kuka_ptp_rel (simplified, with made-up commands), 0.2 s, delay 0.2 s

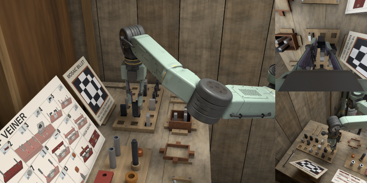R joints -46 106 75 92 73 103 39, 739 -22 134, 1 0 -100, 100 1 1, 24. Torso joints 558. Base. Camera 541 889 675, 18 -86 -48, -98 -18 -4

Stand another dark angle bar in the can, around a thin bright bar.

PTP_REL {A1 -4.02, A2 0.25, A3 -3.01, A4 7.78, A5 -2.92, A6 -0.25, A7 -4.63}
GRIP(0.4)
